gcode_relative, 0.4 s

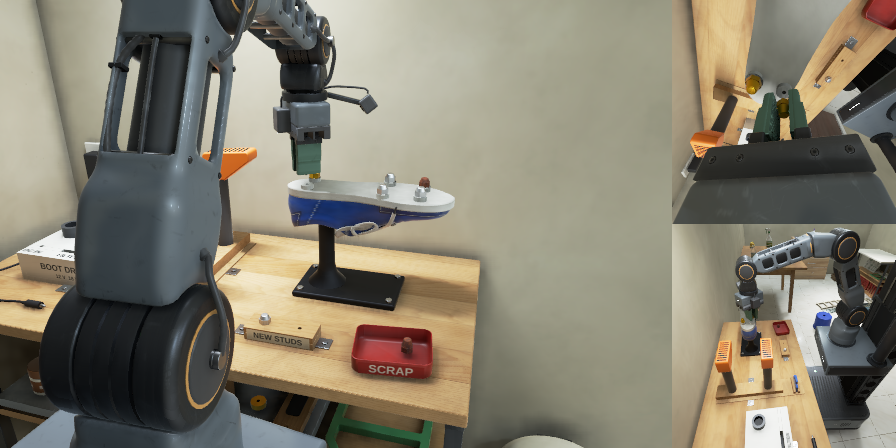R 525 83 970, -1 0 -100, -74 -67 1, 15. Base. Camera -197 -277 1203, 85 36 -39, 39 -92 -1

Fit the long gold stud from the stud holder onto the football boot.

G91 G1 X0.0 Y-0.4 Z-8.4 A0.0 B0.0 C0.0 S0.0
